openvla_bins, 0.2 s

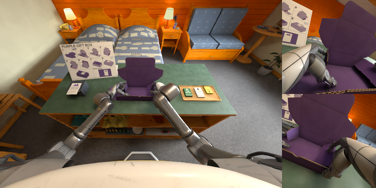R 92 -4 709, -24 49 83, 7 -85 52, 42, tips 12 10 134, 27 92 135, 6 44 69, -10 81 132. L -110 -42 781, 82 11 56, 14 91 -40, 65, tips 10 0 135, 15 -115 133, 7 -47 79, -11 -44 70. Base. Head 0 52. Camera 629, 0 -61 -79

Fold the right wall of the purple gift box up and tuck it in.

128 131 135 121 137 116 106 128 128 128 128 129 128 128 128 128 125 128 128 128 128 128 128 128 128 167 128 128 128 128 128 128 128 128 128 128 128 128 128 128 128 128 128
